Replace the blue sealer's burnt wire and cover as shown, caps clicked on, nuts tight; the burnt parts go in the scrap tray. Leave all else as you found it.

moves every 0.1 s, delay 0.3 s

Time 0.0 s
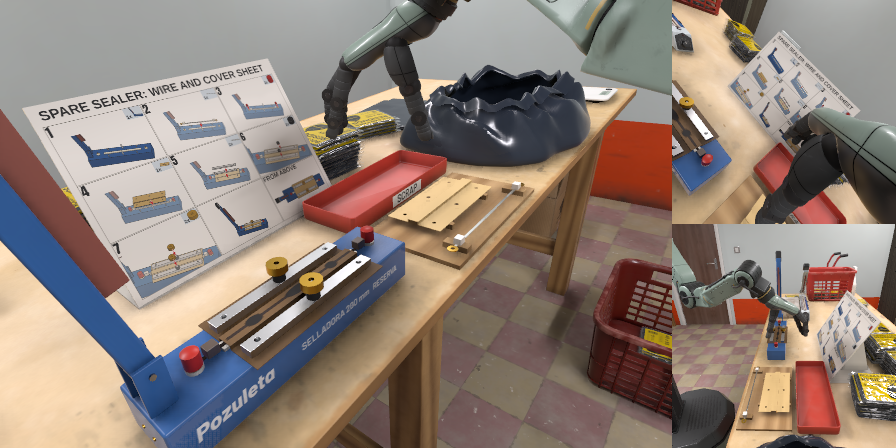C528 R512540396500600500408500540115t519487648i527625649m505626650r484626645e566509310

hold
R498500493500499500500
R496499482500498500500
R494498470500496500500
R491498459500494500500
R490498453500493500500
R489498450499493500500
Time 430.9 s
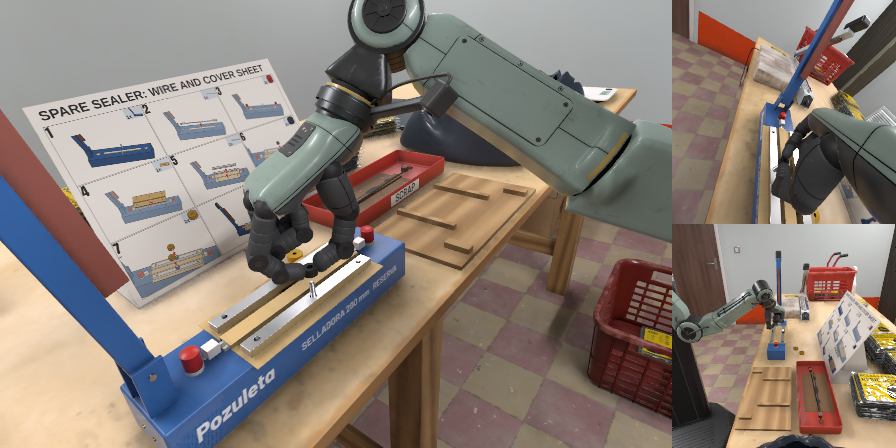C528 R487562340502600494408499460002t522541628i525570630m508554576r487552567e580541321

hold
hold
hold
R501504500
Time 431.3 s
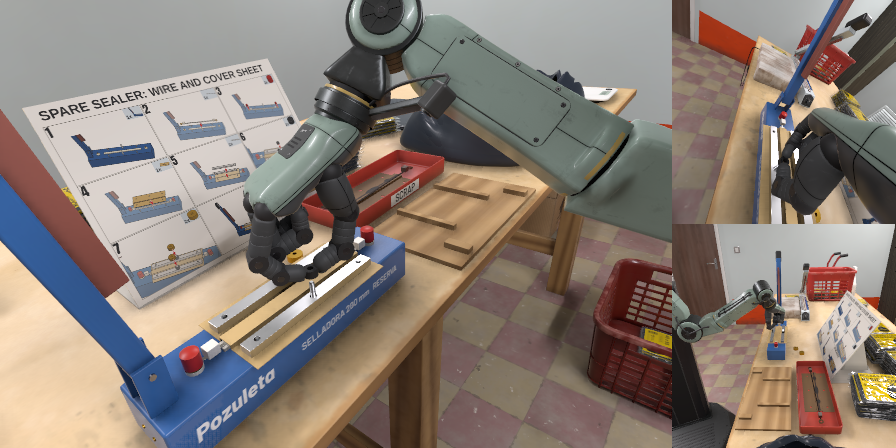C528 R487562340503600494408500460002t522541628i525570630m508554576r487552567e579541321

R501509500
R500510500
R500508500
R500507500
hold
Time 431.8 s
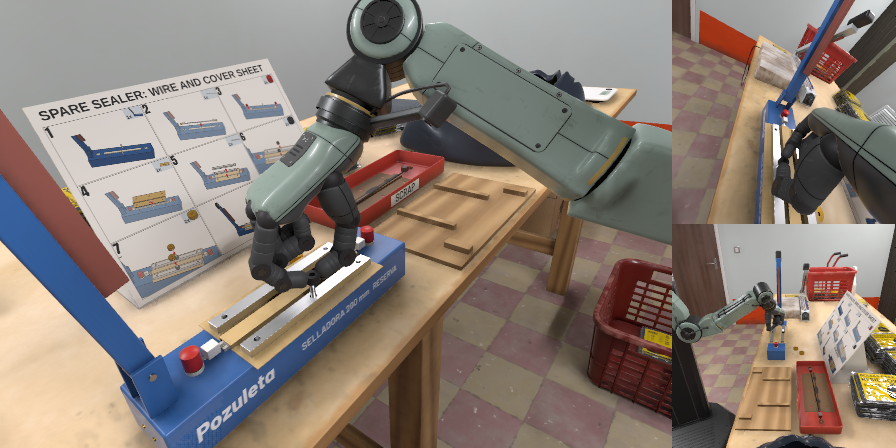C528 R488565340503600494408500460002t522541628i525570630m508554576r487552567e580541321

hold
R500499500500500501500
R500499500
R500500500
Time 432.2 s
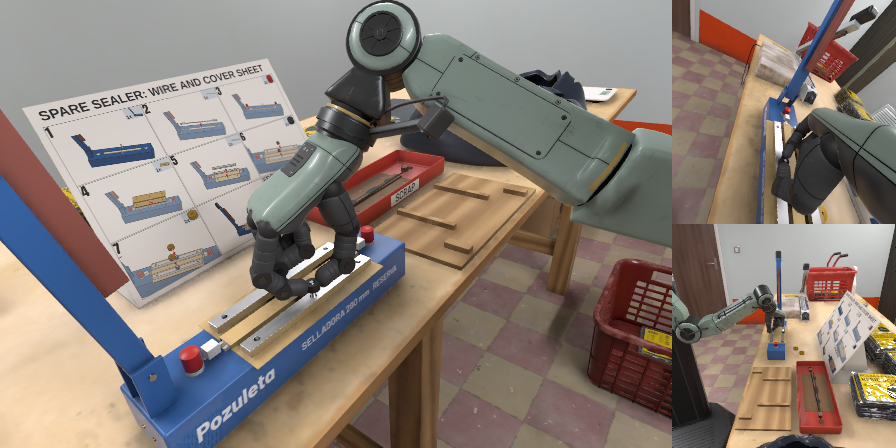C528 R488567340503600494408500460002t522541628i525570630m508554576r487552567e581541320

R500504500
R500508500
R501506500
R501502500
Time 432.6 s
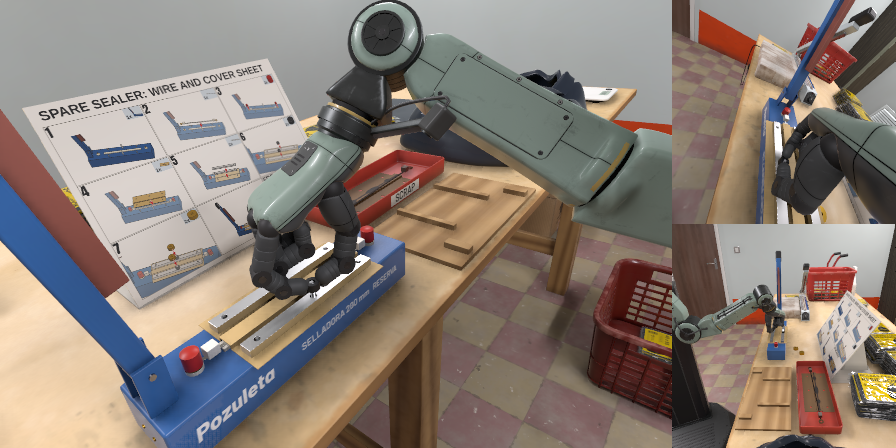C528 R487567340502600494408499460002t522541628i525570630m508554576r487552567e581541320

hold
hold
Rt500502500i500497499
Rt501500500i500499500
Rt500499500i500501500
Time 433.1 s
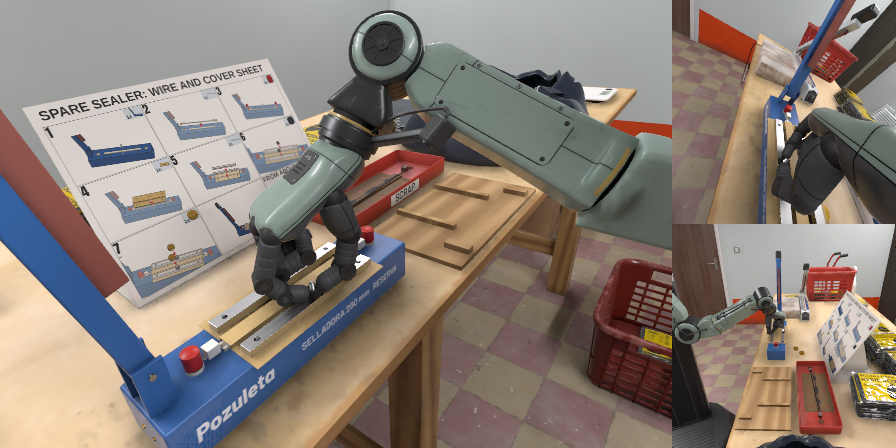C528 R488569340502600494408499460002t522541628i525570630m508554576r487552567e582542320

hold
Rt500499499i500501499
Ri500501500
Rt500494501i499506500m500500501r500500501
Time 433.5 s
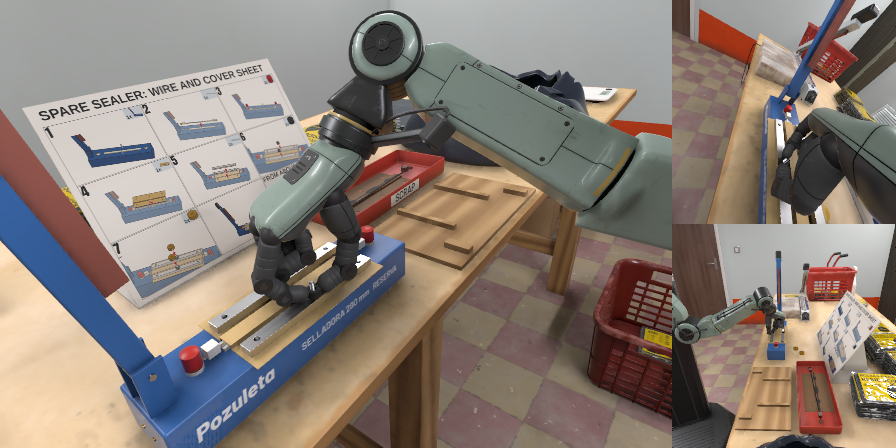C528 R488569340502600494408500460004t522539628i524571631m508554576r487552567e582542320

Rt500495500i499506500m500499506r500498505
Rt500497501m500498509r500499506
Rm500498509r500499506
Rt500501500m500500507r500499506
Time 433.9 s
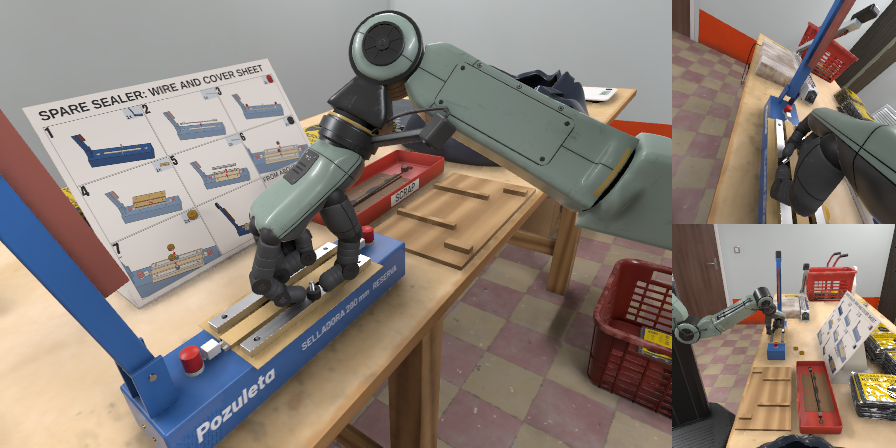C528 R488569340502600494408500460009t522536628i524575631m508554576r487552568e582542320

Rr500498505
Rm499501503r500498504
Rr500499503
Rm500500501
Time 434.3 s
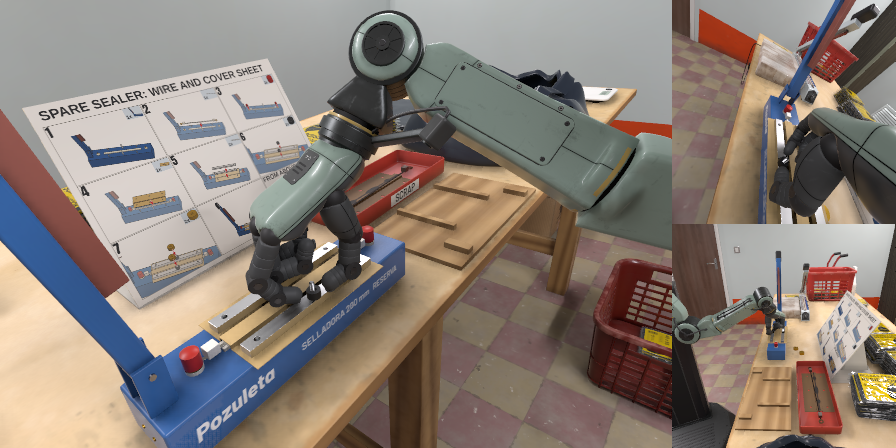C528 R488569340502600494408500460011t522535629i523578630m508552587r487550576e582542320

R500495500
R500487500
R500477500
R500469500501501500500
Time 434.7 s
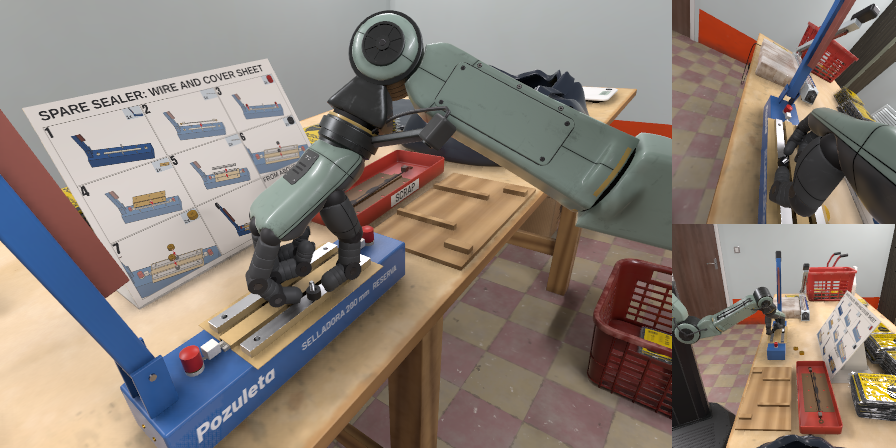C528 R488569340502600493408500460011t522535628i523578630m508552589r487548580e582542320

R500469500502502500500
R500474499503504501500
R500480499503505501500
R501487499503505501500
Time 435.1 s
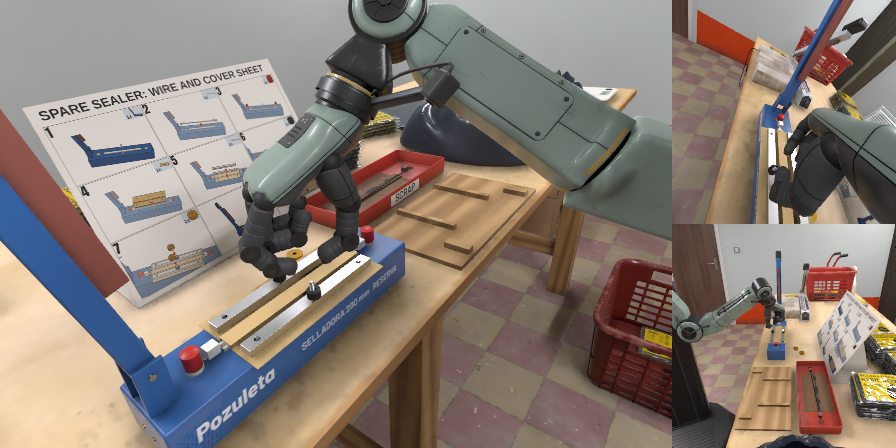C528 R488558340502600495408500461011t522535628i523578630m508552589r487548580e579540321

R501494499502503501500
R500498500
hold
R500500500
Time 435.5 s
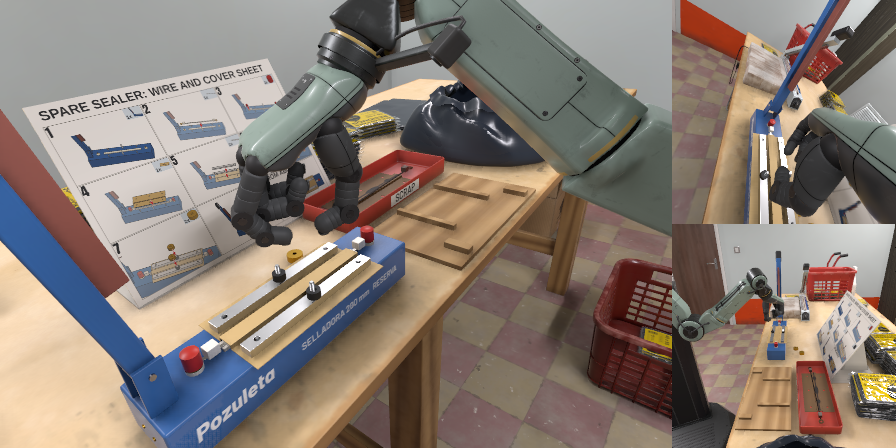C528 R488550340500600499405500468011t522535628i523578630m508552589r487548580e578540321

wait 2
R500501500
Re503496498
Re505492497
Re506490496
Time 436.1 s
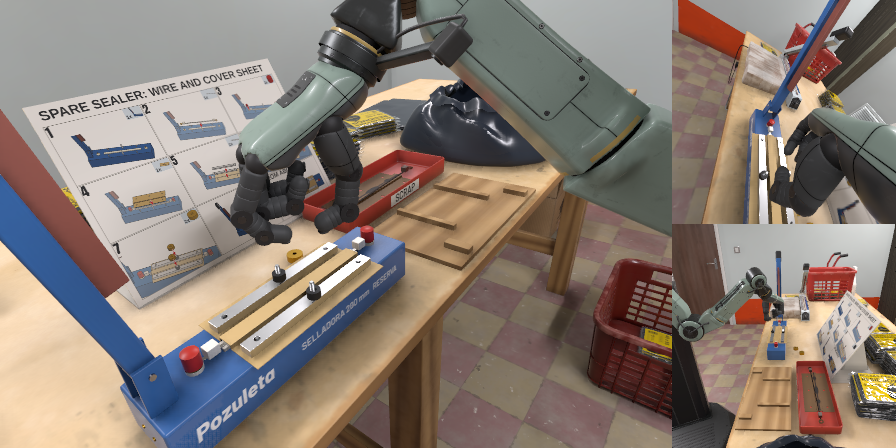C528 R488550340500600499405500468011t522535628i523578630m508552589r487548580e578540320

Re507490496
Re507488496
Re508486495
Re508485495
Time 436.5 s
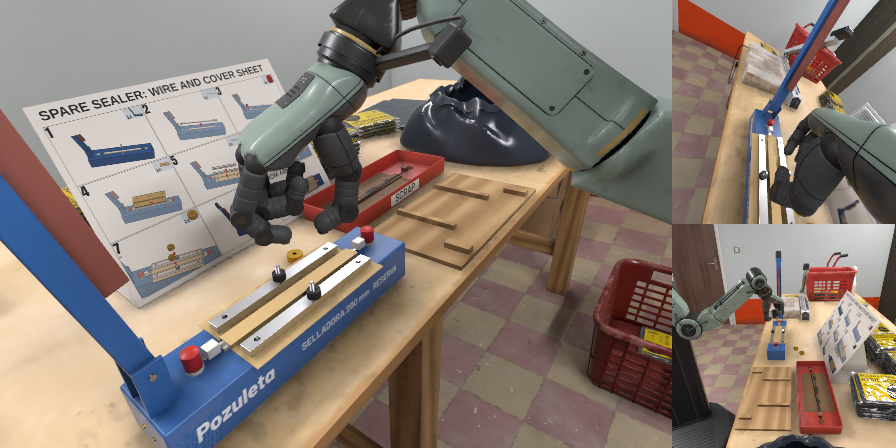C528 R488550340500600499405500468011t522535628i523578630m508552589r487548580e580537320

Re508485495
Re508484496
Re508483495
Re508483496
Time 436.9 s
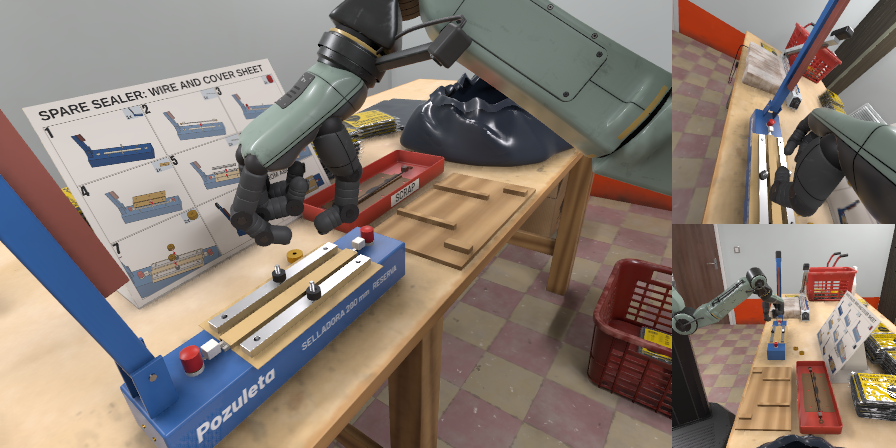C528 R488550340500600499405500468011t522535628i523578630m508552589r487548580e583531318

Re507483496
Re506483496
Re506485497
Re505487497
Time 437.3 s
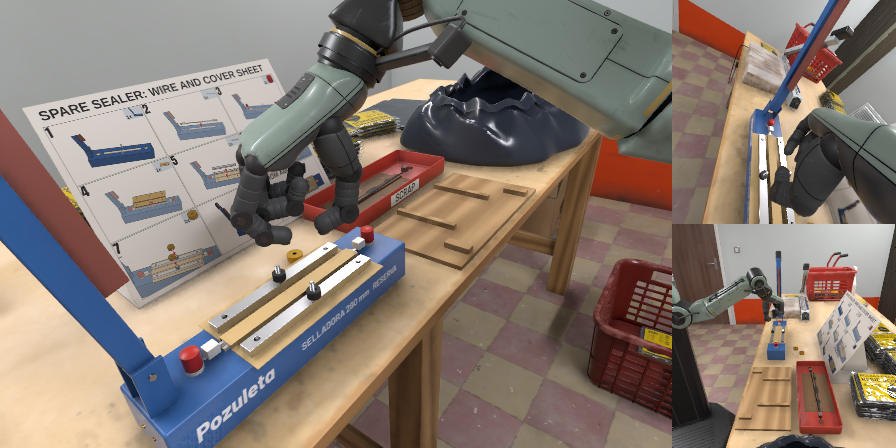C528 R488550340500600499405500468011t522535628i523578630m508552589r487548580e585523316

R500499500e504489498
Re503491498
hold
Re502497499
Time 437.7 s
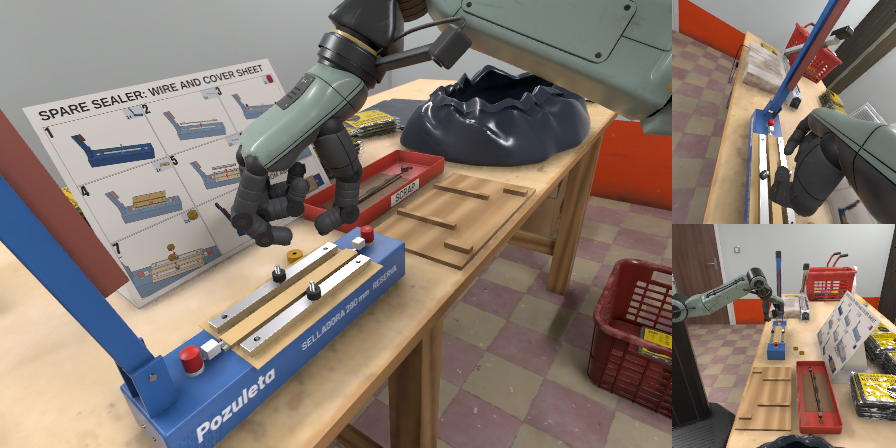C528 R488551340500600499405500468011t522535628i523578630m508552589r487548580e588516315

hold
hold
hold
hold
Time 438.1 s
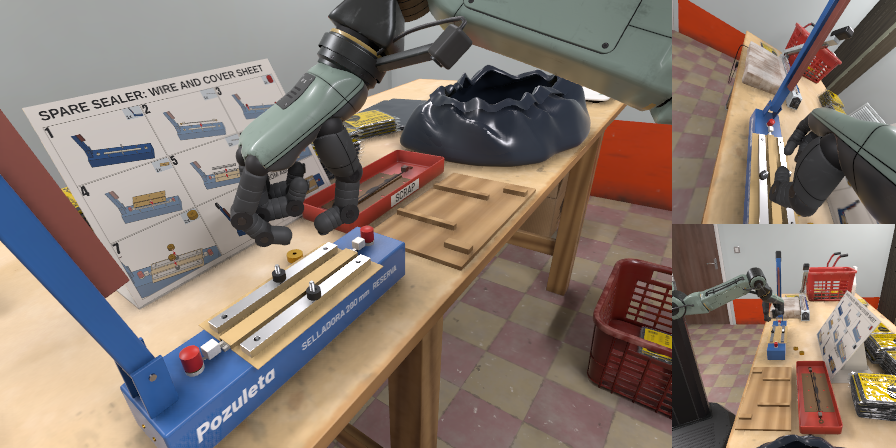C528 R488550340500600499405500468011t522535628i523578630m508552589r487548580e588514315

Rt500500501i500501501
Rt500495507i499508510m499500510
Rt500479518i500525519m498508531
Rt502462519i505538517m498539553
Rt498461511i506535507m500567547
Rt497473501i507517500m500556525
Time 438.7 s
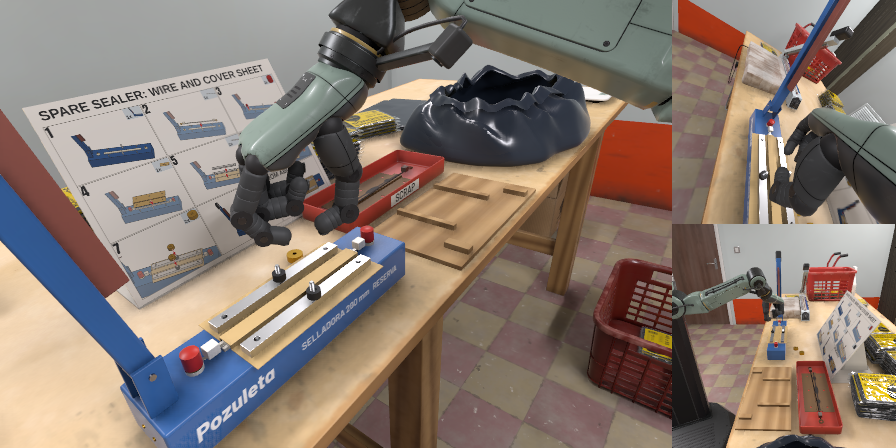C528 R488550340500600499405499468013t522534630i523580634m508552592r487548580e588513315

Ri504508498m503537505
Rm502515500
hold
hold
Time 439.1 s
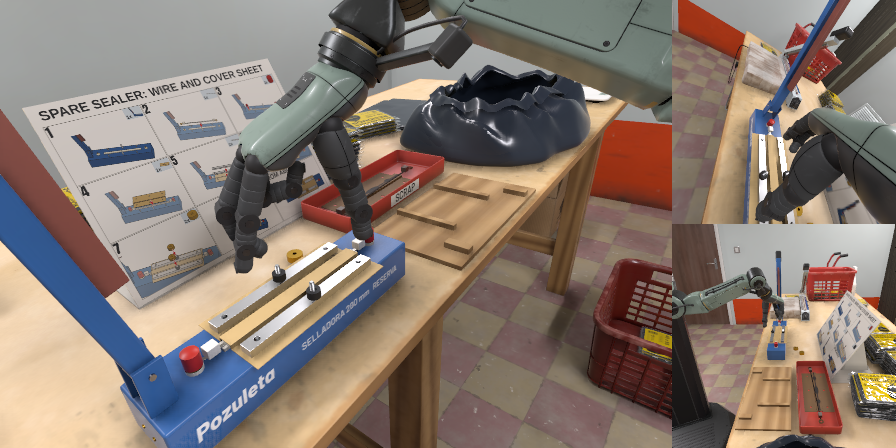C528 R488550340500600499405500468106t521491649i528622650m506611650r487548580e588513315

hold
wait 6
R497501508501499500500t500506501i500495501m500498500
R494502516501498500500t500510501i500492501m500495500
R492502520500497500500t500512501i500490501m500491500
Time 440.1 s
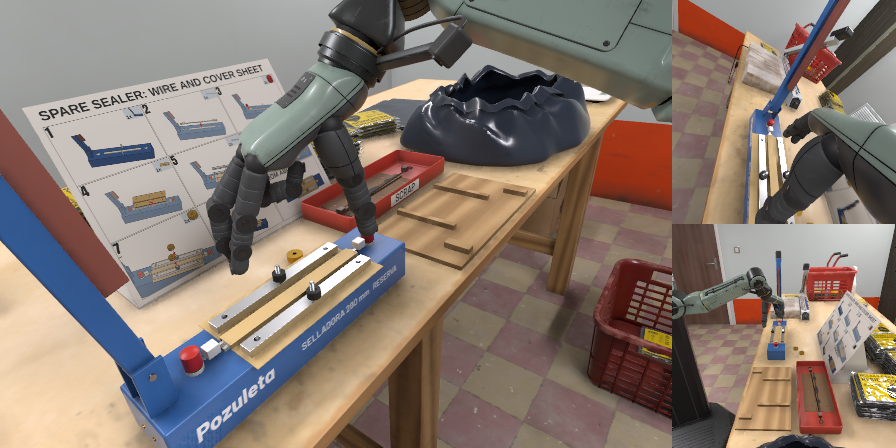C528 R488550340500600499405499468115t520487647i531625649m508626650r487548580e588513315

R491502521500496500500t499511500i500490500m500490500
R491502521500496500500t499511500i500490500m500489500
R492502520500497500500t500511500i500490500m500489500
R493503520500497500500t500511500i500490500m500489500
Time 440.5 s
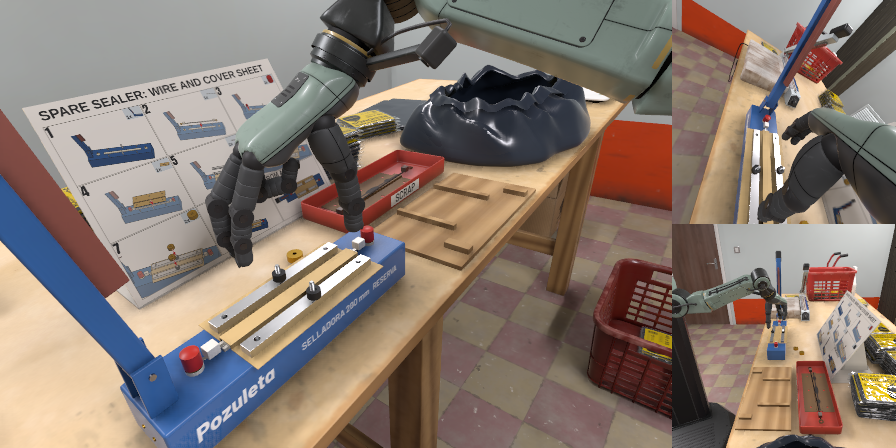C528 R485551345500600500406500465103t520497649i530617650m508621650r487548580e585512318

R492503520500497500500t500511500i500489500m500489500
R492502521501497500500t500511500i500489500m500490500
R492502521501496500500t500510500i500489500m500489500
R492503520500496500500t500509500i500489500m500489500
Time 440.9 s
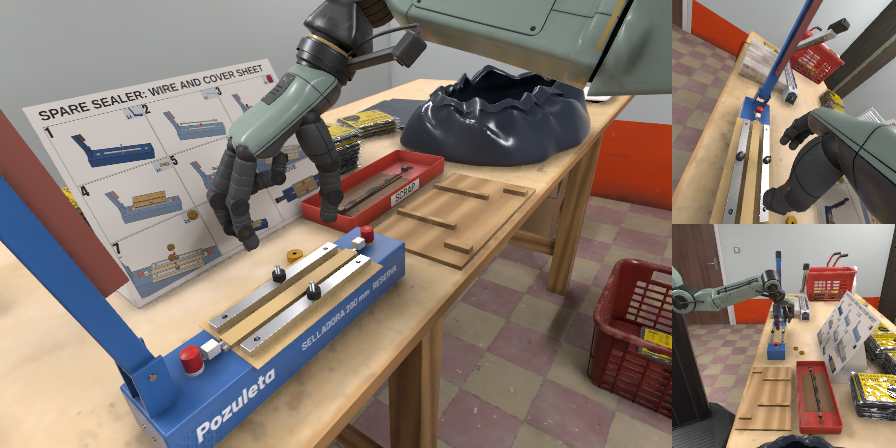C528 R482552355500600500408500460075t520511649i530604650m508606650r487548580e579507325

R492504519500497501500t500508500i500495500m500489500
R493505517501498501500t500501500i500495500m500495500
R495507514501498500500t500502500i500496500m500495500
R496509512500498500500t500500499i500498500m500499500
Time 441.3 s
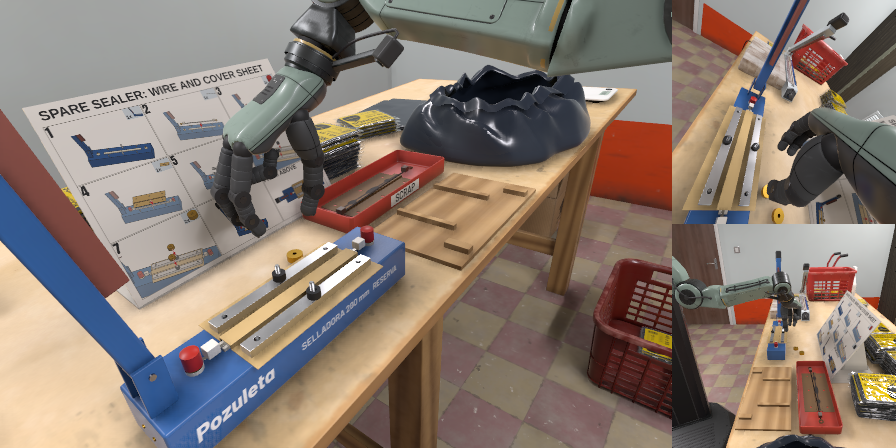C528 R478554364501600500411500454049t519523649i530590650m508593650r487548580e572502332

R496511510t500505499i500497499m500497499r500500498
R496511508500499500500t500501500i500499500m500498500r499500500
R498512506501499500500i500498500m500499500r500500499
R498513505501499501500t500504500i500497500m500498500r500500498
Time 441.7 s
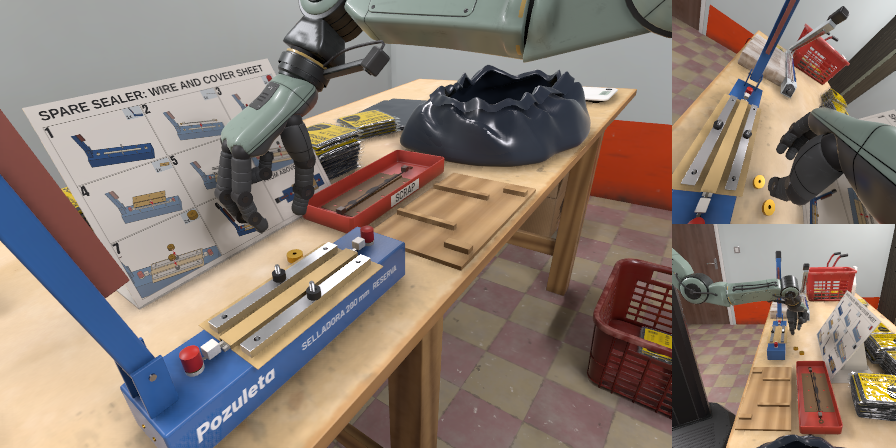C528 R476557370500600500413500451039t519527648i530584650m508585650r487548580e568497338

R499515503t500499500i501500500m500501500r500500501
R499515502t500499500i500502500m500500501
R500517501
R500517500i500501500
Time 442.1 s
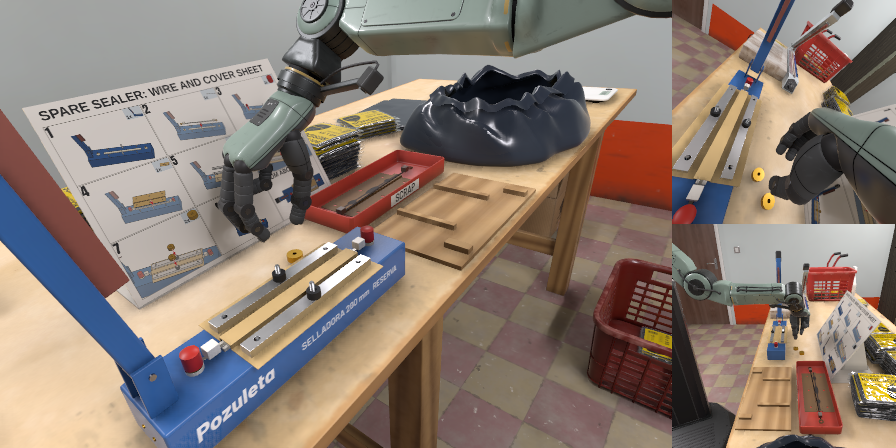C528 R475563374500600500413500450035t519529648i530582650m508584649r486548578e565493341

R500515500500500500500
R500509500
hold
hold
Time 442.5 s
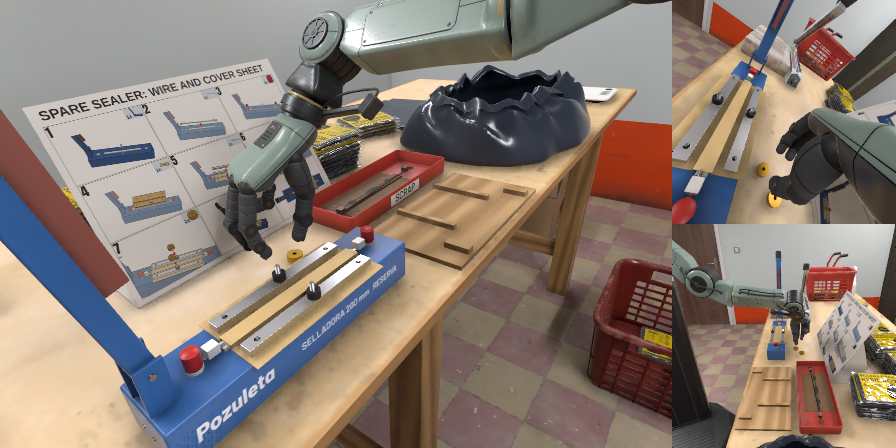C528 R475570374500600500414500450037t519528648i531584650m508584650r486548580e563491342

hold
hold
hold
hold
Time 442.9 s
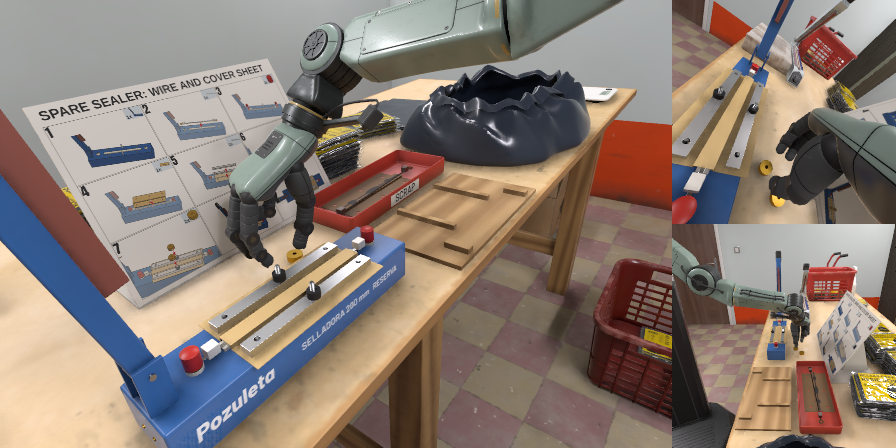C528 R474573374500600500414500450036t519528648i531584650m508584650r486548580e563490343

R502506497
R504513493
R504515493
R503513496
R501512499
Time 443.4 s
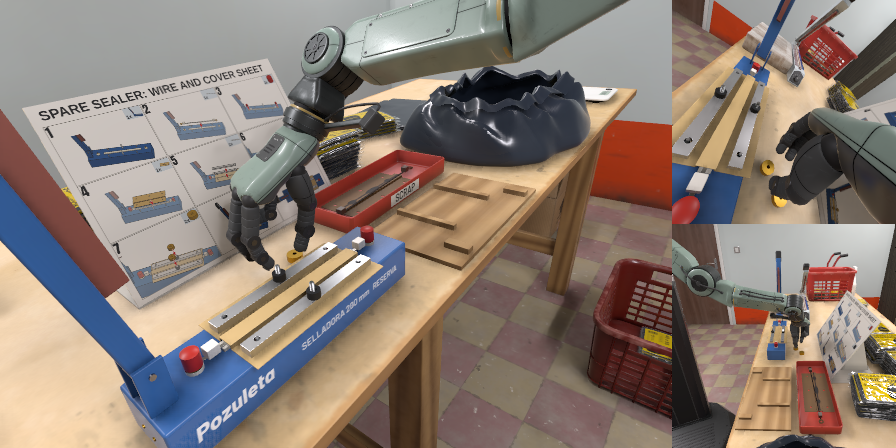C528 R475574373500600500414500450036t519528648i531584650m508584650r486548580e563490343

R500511499
R500506500
R500502500
hold
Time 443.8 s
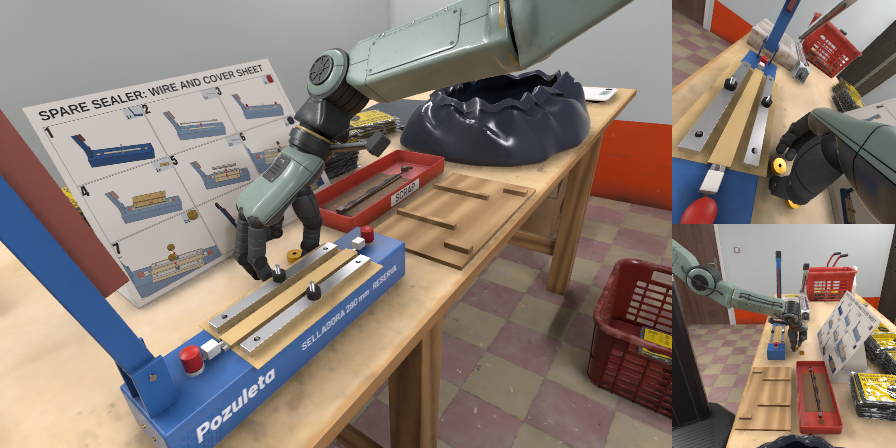C528 R476581372500600500414500450036t519528648i531584650m508584650r486548580e562490342

Rm500500499
Rt500501500i500498500m500497499
Rt500504500i500495500m500495500
hold
Rt500504500i500495500m500496500
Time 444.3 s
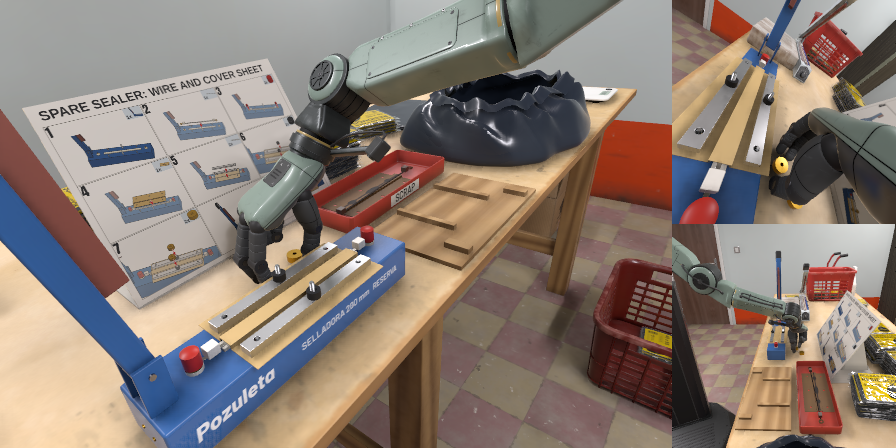C528 R476582372500600500414500450036t519528648i531584650m508583650r486548580e561489343

Rt500503500i500495500m500495500
Rt500503500i500495500m500495500
Rt500503500i500495500m500495500
Rt500503500i500494500m500495500
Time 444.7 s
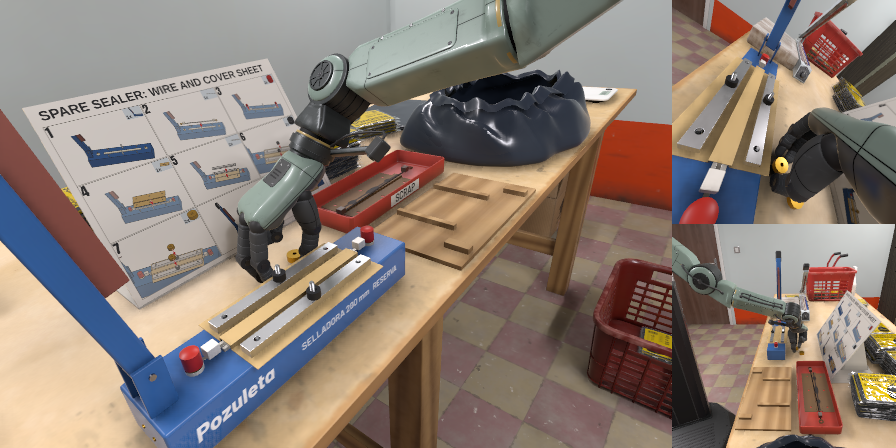C528 R476582372500600500414500450026t519533648i531578650m508578650r486548580e561489343

Rt500504500i500494500m500495500
Rt500502499i499498499m500499499
Rt501509498i499496498m500497498r500500497
Rt501516495i498494497m500494496r500500496
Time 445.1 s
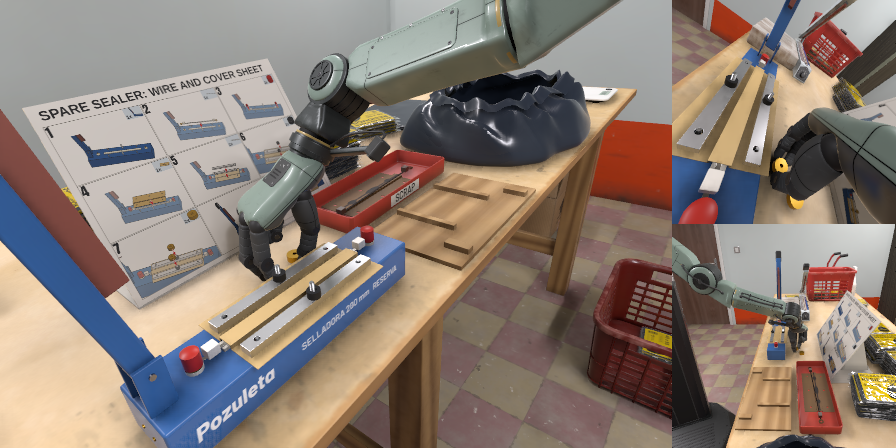C528 R476581372500600500414500450019t520535649i531573651m508572650r486548580e561489343

Rt502518495i499492497m499493497
Rt501517495i498491497m499492497r500500496
hold
Rr500500497
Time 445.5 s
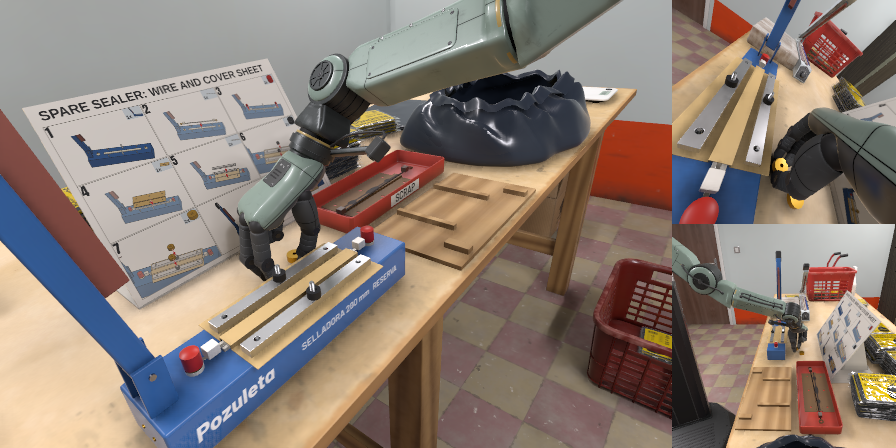C528 R476582372500600500414500450016t520537648i531572650m508571649r486548577e561489343

Rr500501497
R500498500
R500489500r500501497
R500479500
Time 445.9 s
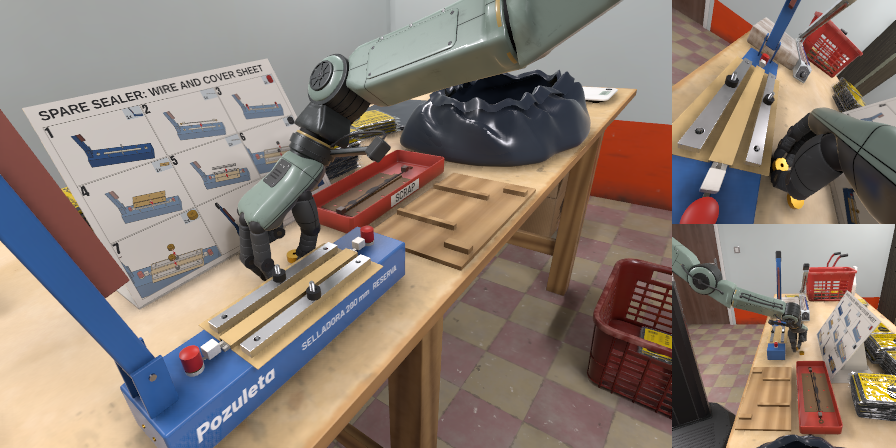C528 R476582372500600500414500450015t520537648i530572650m507571649r486548573e561489343

R501470500r500501497
R501464499
R500462498500499500500
R500464497500497500500t500516496r500501499
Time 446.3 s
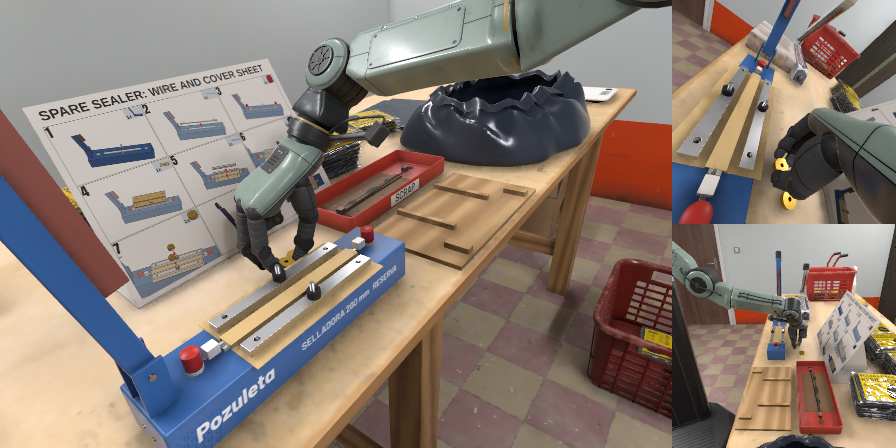C528 R476575372500600500414500450015t520537648i530572650m507571649r486550570e564492341

R500470494499493499500
R500479491499490499500
R501487488500487499500
R502495484500484499500
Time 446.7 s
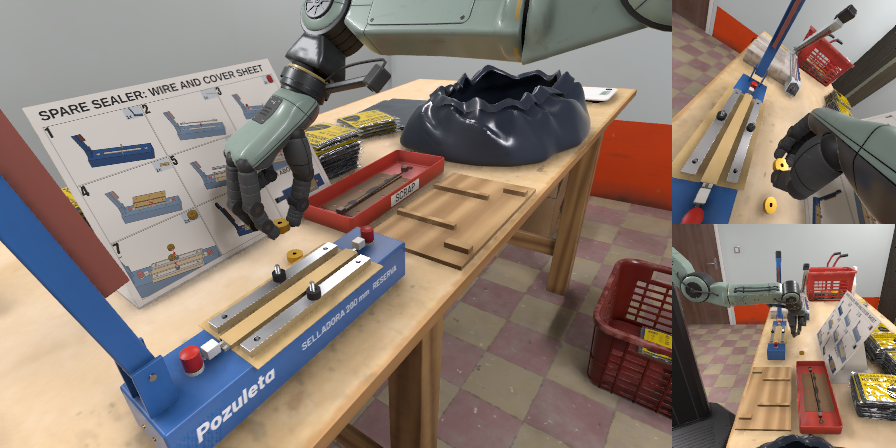C528 R476559371499600501415500447015t520537648i530572650m507571650r486551568e568496338

R501499483499483500500
R501500483499483500500
R501499483499483500500
R502500482500482499500
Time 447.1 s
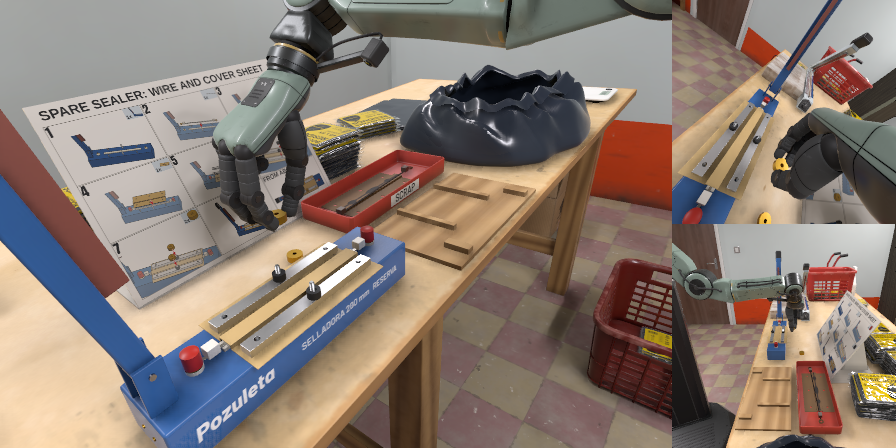C528 R477555365500600501428501430015t520537648i530572650m507571650r486551567e565494338

R502499482500482499500
R501499483500483500500
R502500484500484500500
R502500484499484500500
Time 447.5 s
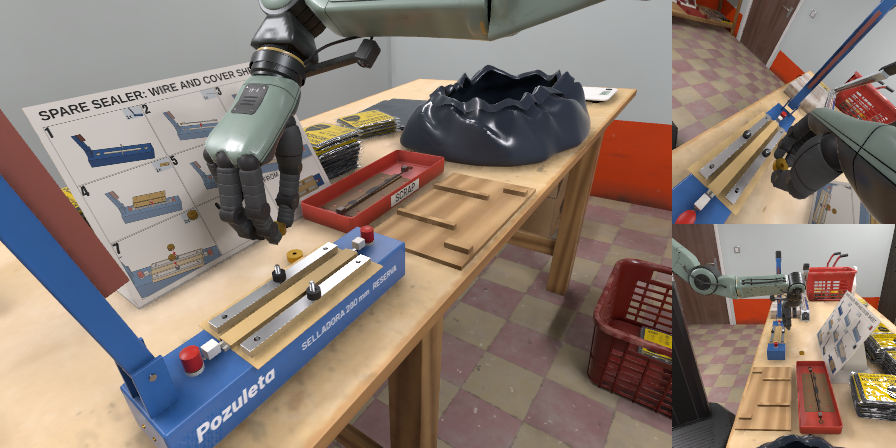C528 R477555357500600501450501413015t520537648i530572650m507571650r486551567e560490338

R501503488499488499500
R500506493500493499500
R500506497500497500500
R501503499
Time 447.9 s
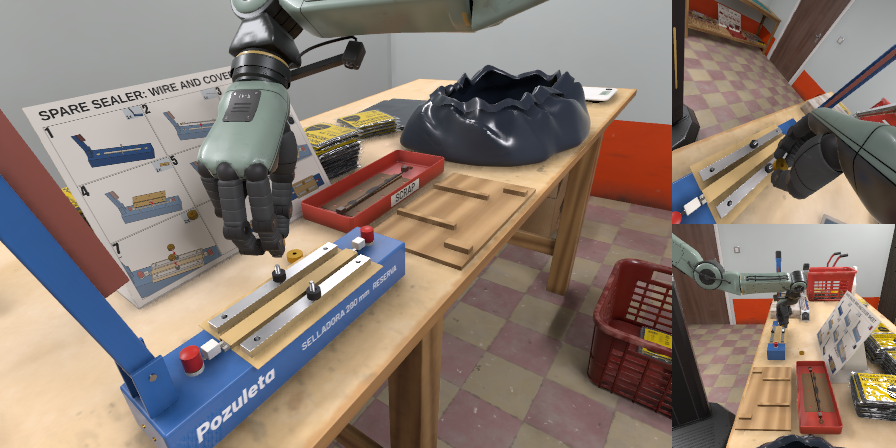C528 R478555350500600500472500404015t520537648i530572650m507571650r486551567e555487337

hold
hold
hold
hold
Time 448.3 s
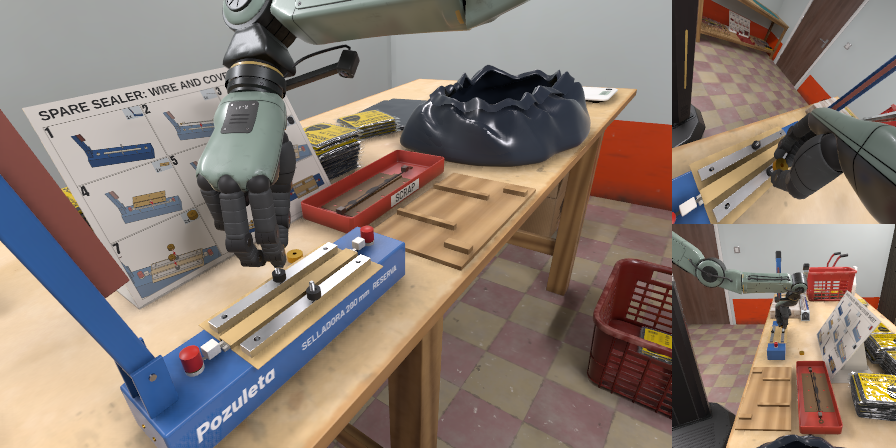C528 R477557349500600500477500403015t520537648i530572650m507571650r486551567e553484337

Rt499516495i499492498
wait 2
R500504500
R500508500500499500500
R500508500
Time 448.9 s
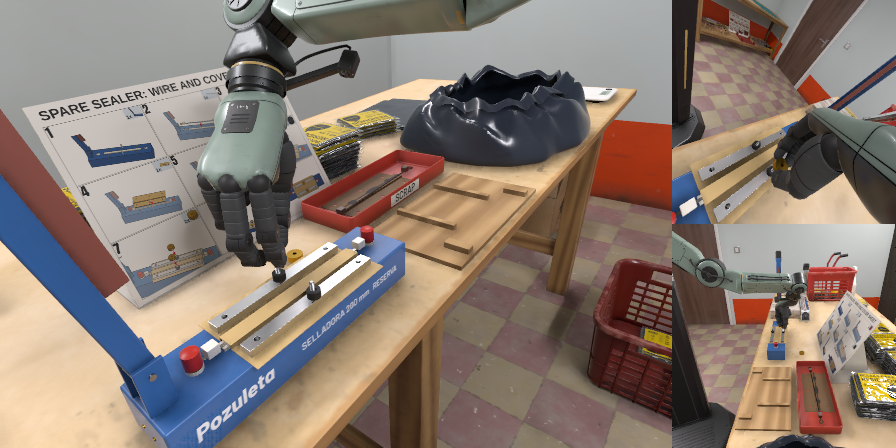C528 R477557349500600500476500403015t519537648i531572650m507571650r486551567e553485337

R500507500
hold
R500501500
hold
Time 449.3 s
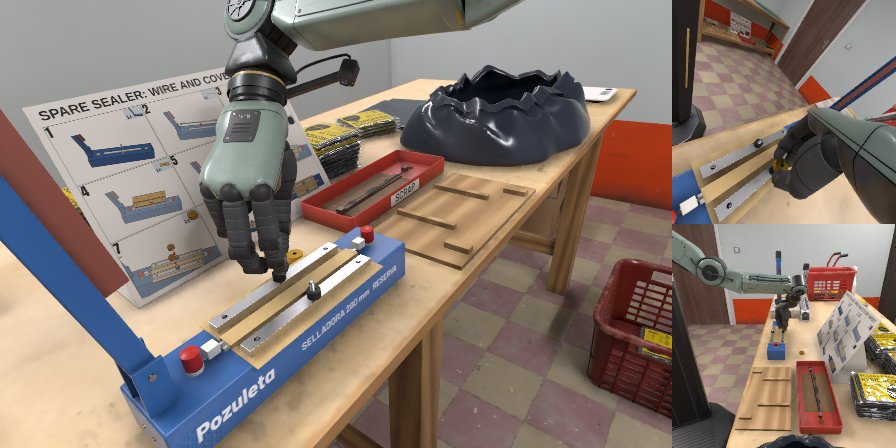C528 R477560349500600500477500403015t518537648i531572650m507571650r486551567e552483337

hold
R500500501500511500500
R500500501500521500500t501514496
R500500501500527500500
